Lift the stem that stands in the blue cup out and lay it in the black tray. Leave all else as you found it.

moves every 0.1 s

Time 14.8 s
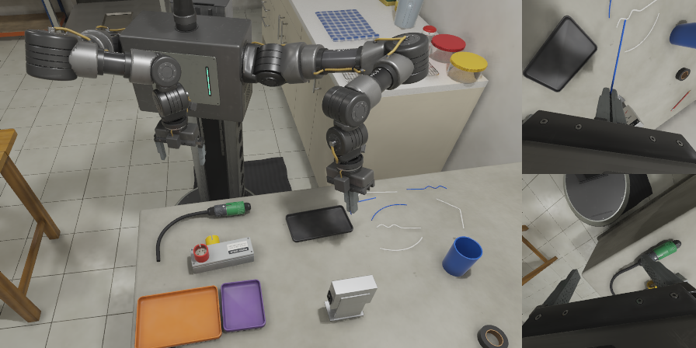C546 R445695446500600500599500483110e389603434 L561694399520595476566469432001e592616456

L454521520511515495500
L457527518510515496500e466484461
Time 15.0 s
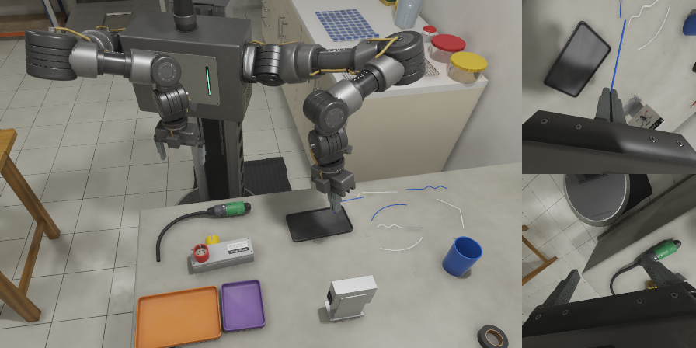C546 R445695446500600500599500483110e389603434 L552699403521596481557472423001e586611448

L460532517510514497500
L466538515509512498500
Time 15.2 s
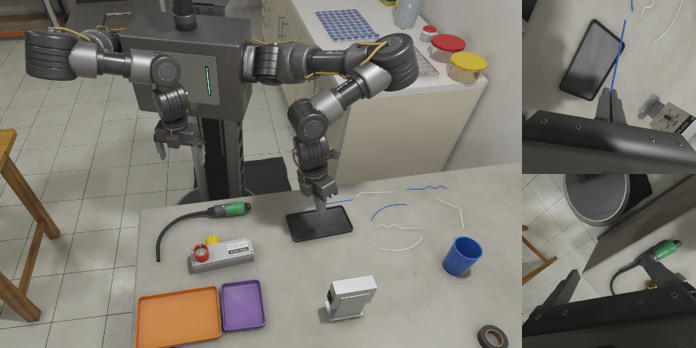C546 R445695446500600500599500483110e389603434 L544706407522596486549476416001e578609439

L471543512508510498500
L477543510506508499500e476529466
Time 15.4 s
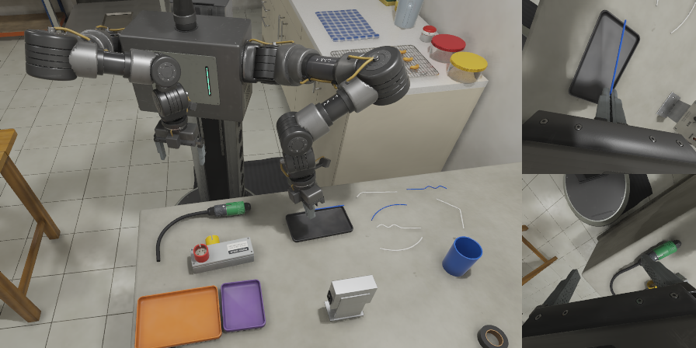C546 R445695446500600500599500483110e389603434 L538716409523597490542480411001e571612430

L483539507504506500500e484531475
L491530505502504500500e490525484
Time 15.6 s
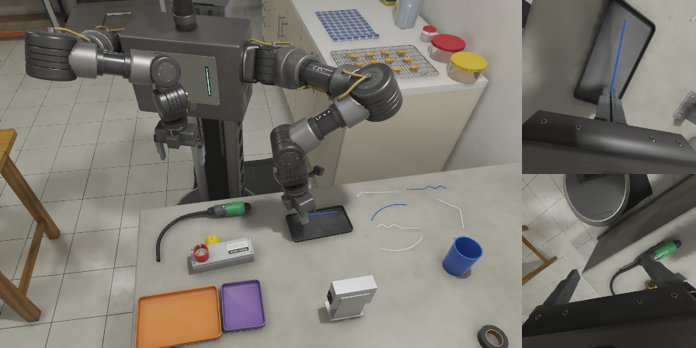C546 R445695445500600500599500483110e389603434 L535724410523597491539483409001e567619424

L496520502e498520492
L498510501
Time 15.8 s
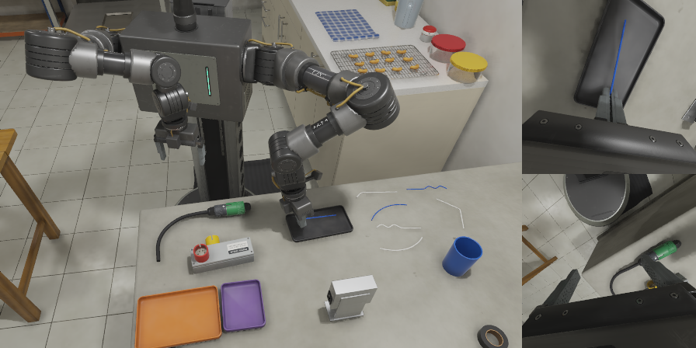C546 R445695446500600500599500483110e389603434 L534728411523597491538483409001e566623422

hold
hold
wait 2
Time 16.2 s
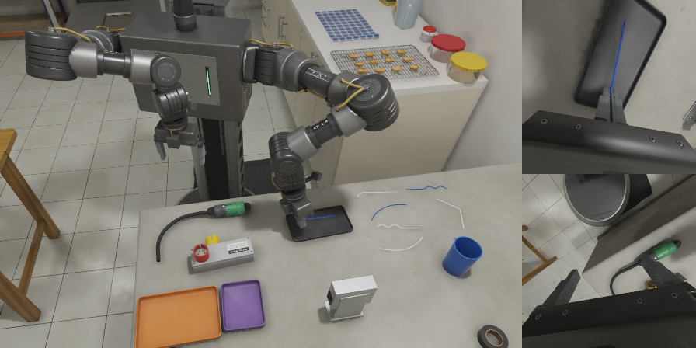C546 R445695446500600500599500483110e389603434 L534728411523597491538483409001e566624421

L500500500501500500521
hold
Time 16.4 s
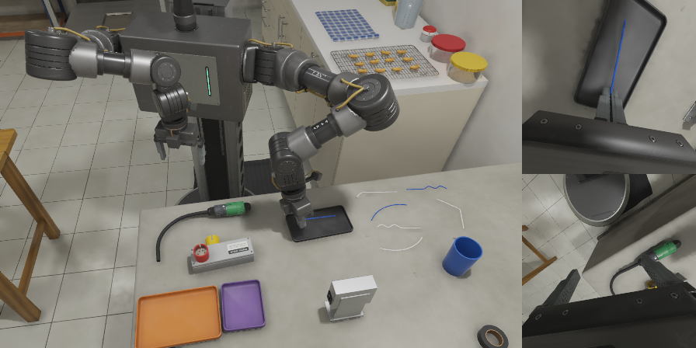C546 R445695446500600500599500483110e389603434 L534728411523597492538483409003e566624421

hold
hold
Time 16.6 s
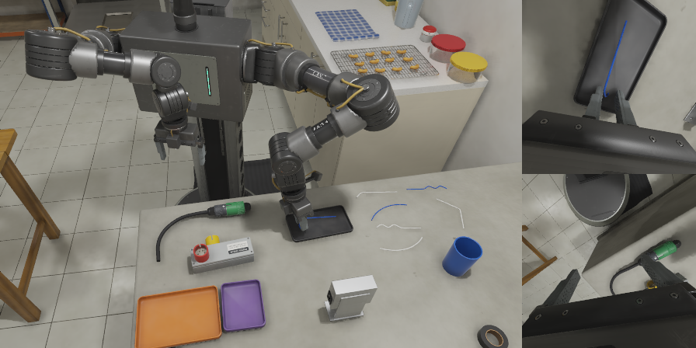C546 R445695446500600500599500483110e389603434 L534728411523597492538484409022e566624421

L500494500500500500508
L500484501
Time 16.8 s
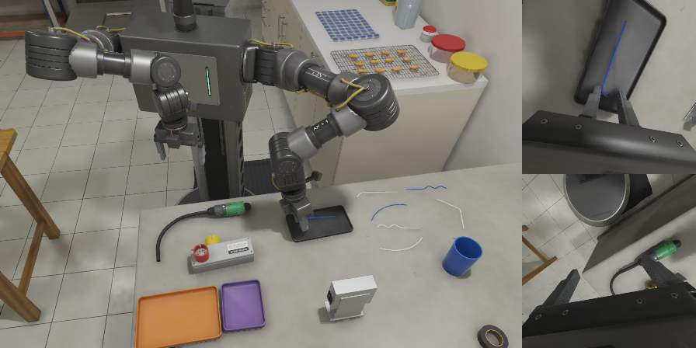C546 R445695446500600500599500483110e389603434 L534727411523597492538484409030e566624422

L500474503499500500511
L498468506
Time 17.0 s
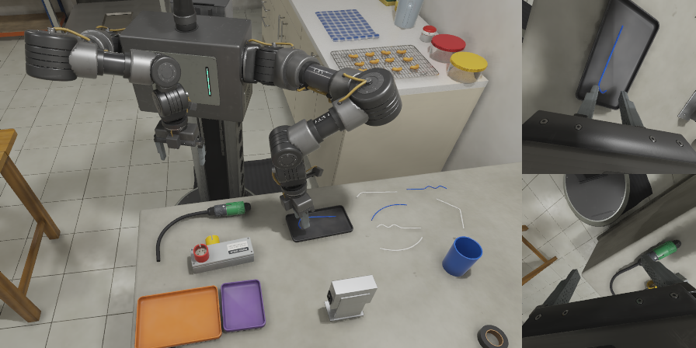C546 R445695445500600500599500483110e389603434 L534722411523597491538483409041e568620424

L498463509500500500511
L498461511
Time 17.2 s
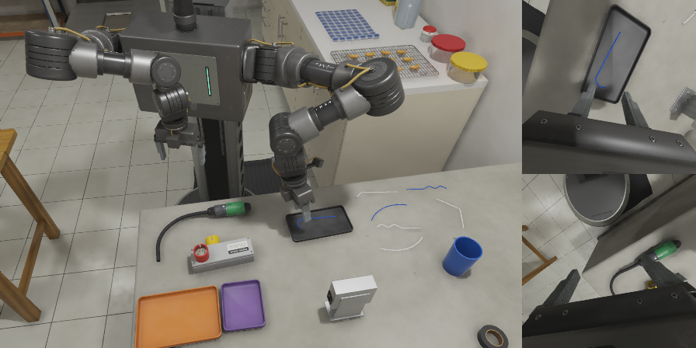C546 R445695446500600500599500483110e389603434 L534714413522597491538483409052e569615426

L497463510501500500507e502472515
L498469509e500476513
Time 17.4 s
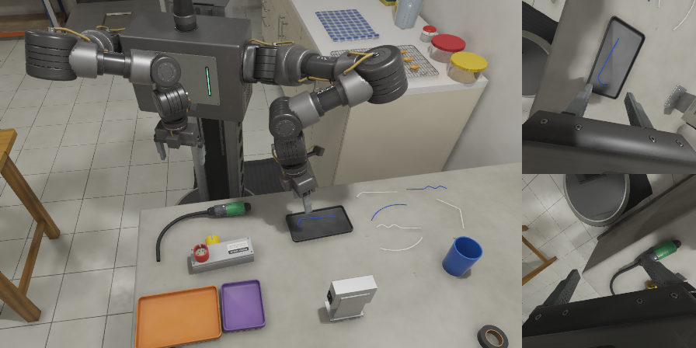C546 R445695446500600500599500483110e389603434 L533706415522597491538483409059e569609430

L498479506e500484509
L499491503
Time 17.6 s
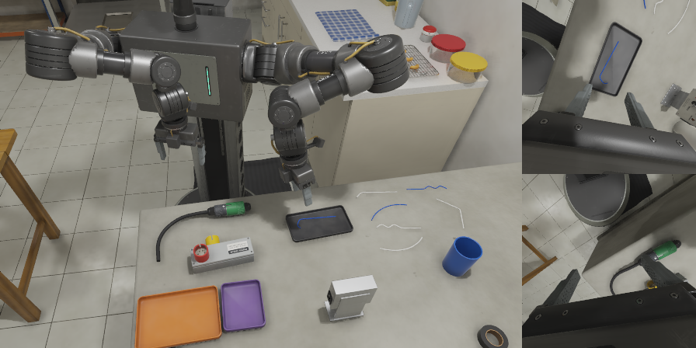C546 R445695446500600500599500483110e389603434 L533701417522597491538483409059e570606432

hold
hold
